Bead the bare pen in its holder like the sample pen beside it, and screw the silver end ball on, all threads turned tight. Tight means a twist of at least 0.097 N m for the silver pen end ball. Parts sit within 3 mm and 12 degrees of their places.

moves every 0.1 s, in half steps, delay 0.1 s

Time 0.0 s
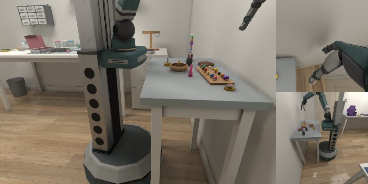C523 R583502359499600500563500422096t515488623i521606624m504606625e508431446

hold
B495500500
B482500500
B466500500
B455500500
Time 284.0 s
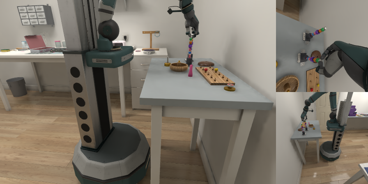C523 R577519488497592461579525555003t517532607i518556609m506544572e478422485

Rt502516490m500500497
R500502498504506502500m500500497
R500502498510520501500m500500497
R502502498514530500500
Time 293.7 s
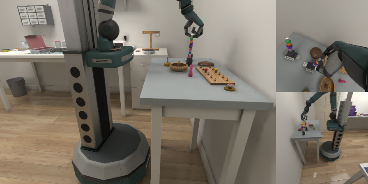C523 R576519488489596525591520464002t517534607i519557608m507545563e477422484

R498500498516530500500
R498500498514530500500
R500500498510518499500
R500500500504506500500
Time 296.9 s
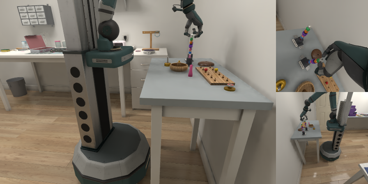C523 R577519488485598484596519523013t517527607i517567608m507544574e479422485

R500500502484468500500
R500500504484468500500
R500500504484466500500
R498500504484468500500
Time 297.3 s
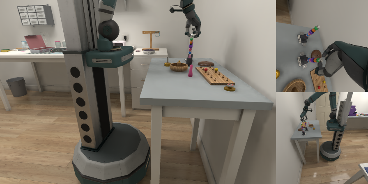C523 R577519488491595470588522543013t517527607i517567608m507544574e479422485

R498500502488476499500
R498500500494488501500
R500500500
hold
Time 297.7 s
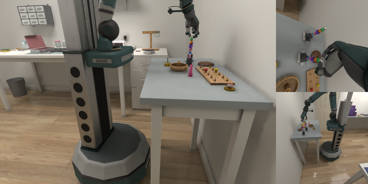C523 R577519488497592461579526556013t517527607i517567608m507544574e479422485

hold
Rt500504500i500495500
hold
Rt500504500i501495500
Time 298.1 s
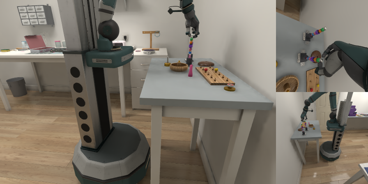C523 R577519488497592461579526556010t517529607i517565608m507544574e479422485

Ri501495500
Rt500502500i501495500
Rt500498500i500495500
Rt500497500i500495500
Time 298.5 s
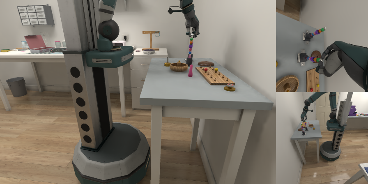C523 R577519488497592461579526555004t517532607i519559608m507544574e479422485

Ri501494500
Ri501494499
Rt501505498i501496497
Rt500507497m500500499
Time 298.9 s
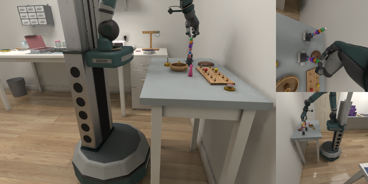C523 R577519488497592461579526555005t517528607i519553609m507544574e479422485

Rt501507497i501496497m500500498
R500502500504508500500i501493496m500500497
R500502498510520499500i501491495m500500497
R500502496514530500500t500505497
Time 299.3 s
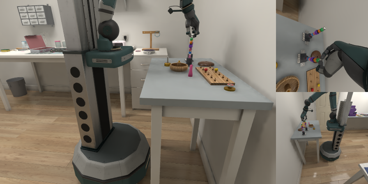C523 R577518488496593463581525553002t518533607i519557609m507544571e479422485

R502502496516534500500i502490494m500500498
R502504496516534500500
R502504496516534500500t500506497i502488493
R500504496516534500500
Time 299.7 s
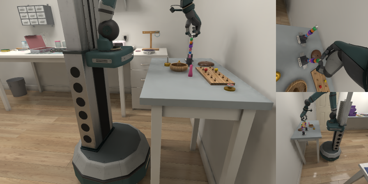C523 R577518488488596476592520534002t518533606i518557610m507544569e479422485

R500504496516534500500t501507496i503487492m500500499
R500504496516534500500
R500504496516534500500t501508496i503486491m500500498
R500504496516534500500
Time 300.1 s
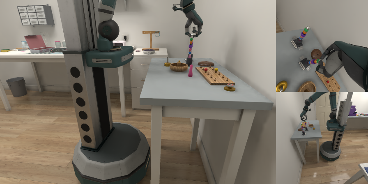C523 R577518488484598491598518513002t518533606i518557610m507544568e478422484

R500504496516534500500t500509495i503485490
R500506496516532500500
R500506496516532500500t500510494i503484489m500500499
R498506496516534500500
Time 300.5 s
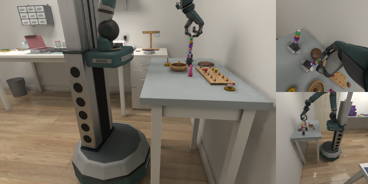C523 R576518488483598506598517491002t518533607i519557610m507544567e478422484

R498506496516534500500t501512494i503483488
R498506496516532500500
R498506496516532500500
R498506496516534500500t501513493i504482487m500501499
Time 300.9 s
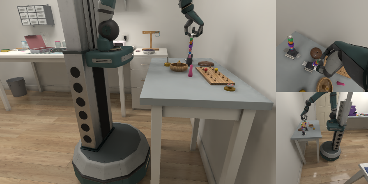C523 R576518488487597521593519470002t518533607i518557609m507544566e477422484

R498506496516534500500
R498506498516532500500t501514492i504481486
R498506498516532500500
R498506498512526499500t501516491i504480485m500500499
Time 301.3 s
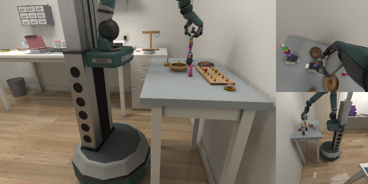C523 R576518488493594534584524451002t518533607i519556609m507545565e476421484

hold
R500506498502504500500t501517490i504480484m500500498
hold
R500506500t502518489i505479483
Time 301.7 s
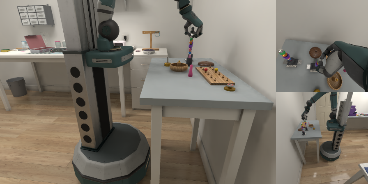C523 R576518488497592539580525445002t518533607i519556609m507545564e475421484

hold
R500500500
hold
hold
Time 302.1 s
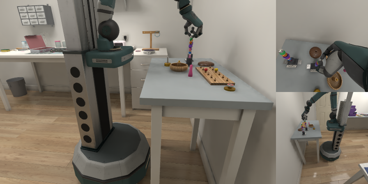C523 R576518488497592539580526445002t518533607i518556609m507545563e475421484

hold
Rt501511494i503486491
Rt500502499i500497499
Rt500498500i500502500
Rt500496501i499504500
Rt500492499i499511499m500500502
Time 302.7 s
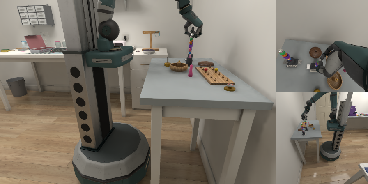C523 R576518488497592539580526445003t517532607i518557609m507545563e475421484

Rt500494500i499511499m500499505
Rt500498499i499507499m500500506
Ri500502499m499500506
R500502500498496500500m499500506
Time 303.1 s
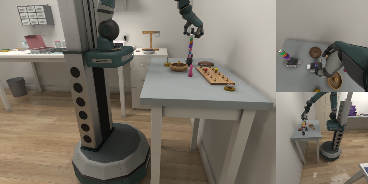C523 R576518488497592539580526445015t517526607i517568608m507544568e475421484

R502504500492482501500
R502504502486472502500
R502502502484468500500m500500501
R500498502484468500500m500500501
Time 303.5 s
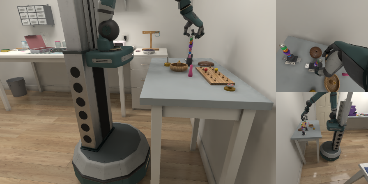C523 R576519488491595532587523455014t517527607i517567608m506544573e476422484

R500498502484468500500
R502500504484468502500
R502500504486468502500
R500500502486468500500
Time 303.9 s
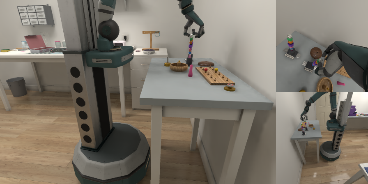C523 R576519488485597517595519475014t517527607i517567608m506544574e477422484

R500498502486468500500
R500498504484468500500
R502500504484468500500
R500500502484468500500
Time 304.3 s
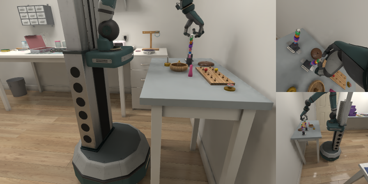C523 R576519487483599502598517496014t517527607i517567608m506544574e478422484

R500500502484468500500
R500500504484468500500
R500500504484468500500
R500500504484468500500
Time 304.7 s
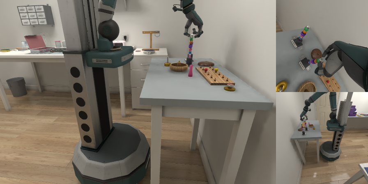C523 R577519487484598487597518518014t517527607i517567608m506544574e479422484

R500500504484468500500
R500500504484468500500
R500500502484468500500
R498500502484468500500
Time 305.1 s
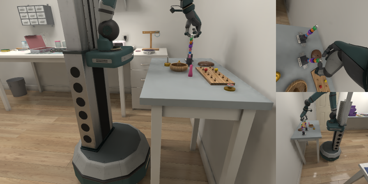C523 R577519487490596472590521539014t517527607i517567608m506544574e479422485

R498500504484466500500
R498500504488472499500
R500500502494486501500
R500500500498496500500
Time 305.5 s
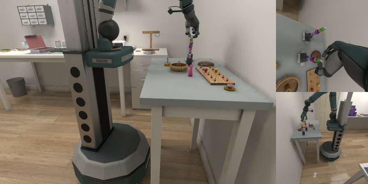C523 R577519488497592461580526555014t517527607i517567608m506544574e479422485

hold
hold
Rt500505500i500495500
hold
Ri500495500
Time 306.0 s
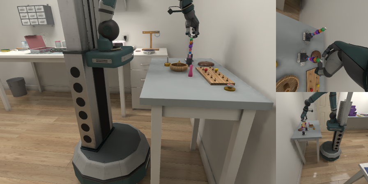C523 R577519488497592461579526555012t518528607i517567608m506544574e479422485

Ri501495500
Ri501495500
Rt500502500i501495500
Rt500503500i500495500
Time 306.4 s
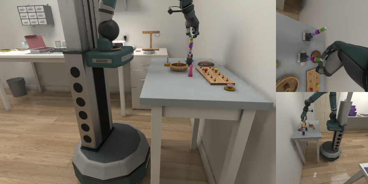C523 R577519488497592461579526555005t517532607i518560608m506544574e479422485

Rt500501500i500497500
Rt501504497i501495497m500500499
Rt502512493i503488492m500500497
Rt503519488i504483487
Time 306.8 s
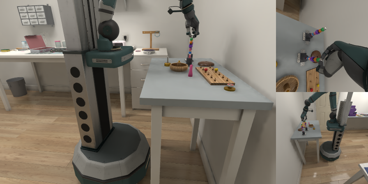C523 R577519488497592461579526555002t518533606i519557608m506544573e479422485

Rt502518489m500500497
Rt502519489i499482488m500500497
Rm500500497
R502498500502506500500i504481487m500500497
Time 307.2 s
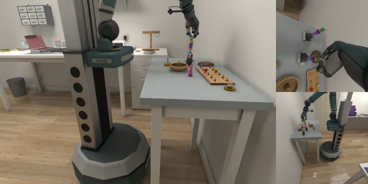C523 R577519488497592461579526555001t517534606i519558609m506544569e479422485

R502498498508518501500i504481486m500500497
R502498496512528501500
R500498496516532500500m500500497
R500498496516534500500t503518490i504482487
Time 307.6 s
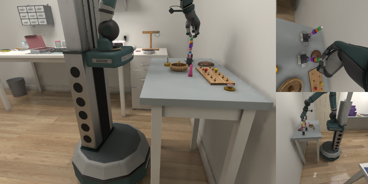C523 R577519487492594468586523545001t517534606i518557609m506544566e479422485

R500500496516534500500t503514493i503485490m500500497
R502500496516534500500t502509496i502489493m500501497
R500500498516532500500t503508497i502490494
R500500498516532500500
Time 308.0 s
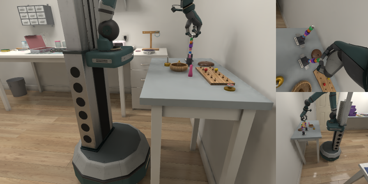C523 R577519488485597483595519524001t516534606i518557609m506545562e479422485

R500500496516532500500
R499500494516534500500
R500500496516534500500
R500500496516532498500
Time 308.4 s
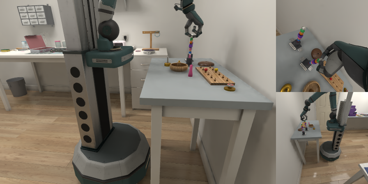C523 R576519488482598498598518502002t517534606i519557609m506545562e479422484

R500500496514532498500
R500500496516532500500t503509496i502489493m500500501
R500500496516532500500t503511495i502488492
R498500496516532500500t503511494
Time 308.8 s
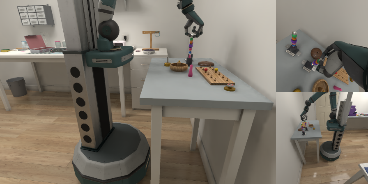C523 R576519488484598513596518481002t517534607i520557609m506545562e478422484

R498500496516532500500i501487491
R500500496516532500500t503512494
R500500496516532500500
R498500496516532500500t503514492i503485489
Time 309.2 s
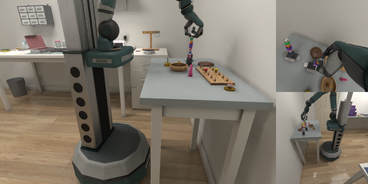C523 R576519488489595528589521461002t517534607i518557609m506545563e477422484

R498500496516532498500t503516491i504484488
R498500498512526499500t503518490i504482487
R498500498506514499500t504519489i504482486
hold
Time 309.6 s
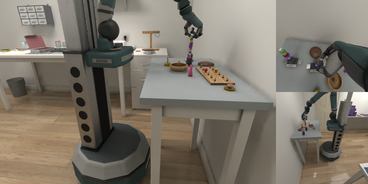C523 R576519488497592539580525446002t517534607i518557608m506545563e475421484

hold
Rt504516491i504484489
Rt501507497i501493496
Rt500499500i500501500
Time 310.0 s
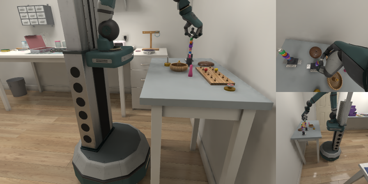C523 R576519488497592539580525445002t517534607i518557608m506545563e475421484

Rt500497500i500503500
Rt500495500i500505500
Rt500491500i499511499m500499504
Rt500495500i499508499m500499506
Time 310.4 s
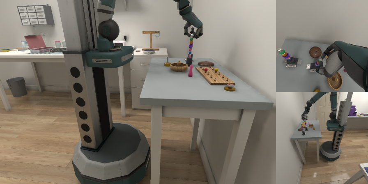C523 R576519488497592539580526445008t517530606i518561608m506545563e475421484

Rm500500506
Rt501501500m500500506
R502498500496490500500m500500506
R502498502488478501500
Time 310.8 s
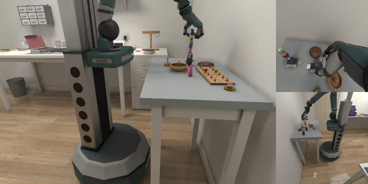C523 R576519488497592538580525446014t517526607i517568608m506544571e475421484

R502500502486470502500i500499500
R502500502484468500500m500500501
R502498502484468500500
R500498502484468500500
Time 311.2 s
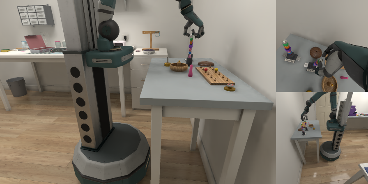C523 R576519488489596527590521462013t517527606i517567608m506544574e476422484

R500500504484468500500
R500500504484468500500
R502498502484468502500
R502498502484468502500
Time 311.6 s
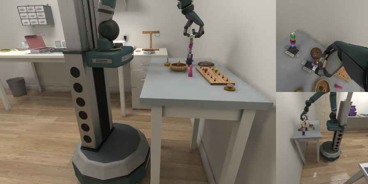C523 R576519488484598512597518483013t517527606i517567608m506544574e477422484

R500500504486468500500
R500500504486468500500
R500500502484468500500
R500500502484468500500
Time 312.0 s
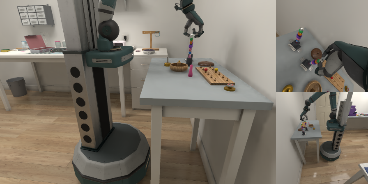C523 R576519487483598497598517504013t517527606i517567608m506544574e478422484

R500498504484468500500
R500498504484468500500
R500500504484468500500
R500500502484468500500
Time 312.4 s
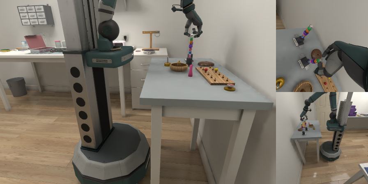C523 R577519487486597481595519526013t517527606i517567608m506544574e479422485

R500500502484468500500
R498500504484466500500
R498500504484466500500
R498500502486468500500
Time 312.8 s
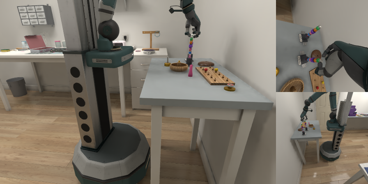C523 R577519487492594467586523546013t517527606i517567608m506544574e479422485

R500500502490480499500
R500500500496492500500
hold
hold
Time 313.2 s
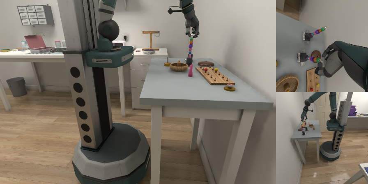C523 R577519487497592461579526555013t517527606i517567608m506544574e479422485

Rt500503500i500497500
Rt500505500i500495500
hold
Ri500495500
Rt500502500i500495500
Ri500495500
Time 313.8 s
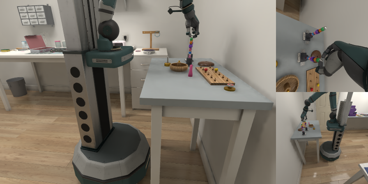C523 R577519487497592461579526555006t517531607i518562608m506544574e479422485

Rt500502500i500495500
Rt500503500i500495500
Rt500499500i500499500
Rt501505496i501494496m500500499
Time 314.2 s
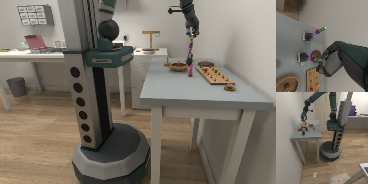C523 R577519487497592461579526555002t517533607i518557609m506544574e479422485

Rt502513492i503488491m500500497
Rt503520488i504483487
Rt502519489m500500497
Rt502520488i504481487m500500497
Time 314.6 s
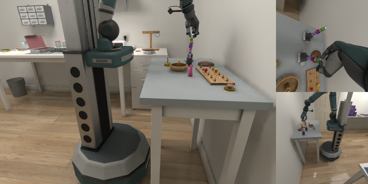C523 R577519487497592461579526555002t518533607i518557608m506544571e479422485

Rm500500497
R500500500506510499500m500500497
R500500498512524501500
R500500498514532500500m500500497
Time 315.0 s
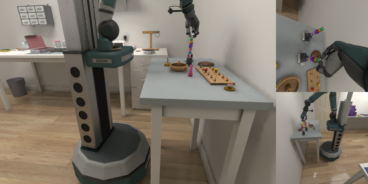C523 R577519487495593464582525551002t518533607i519557608m506544568e479422485

R502500498516534500500
R502500498516534500500m500500497
R500500496516532500500
R500502496514532500500
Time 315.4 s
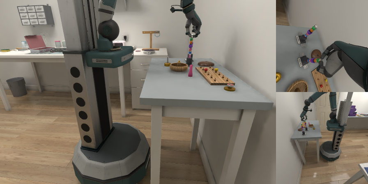C523 R577519487487596477593520532002t516533607i519557608m506544565e479422485

R500502496516532500500m500501498
R500502498516534500500
R500502496516534500500
R500500496516532500500
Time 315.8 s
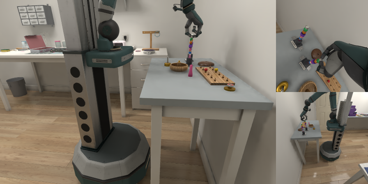C523 R576519488483598492598518511002t516534607i519557608m506545562e479422484

R500502496516532500500
R500502496516532498500t505517489i503484489
R500502496516532498500t504513492i502487492
R500502496516532500500t505514491i503486491
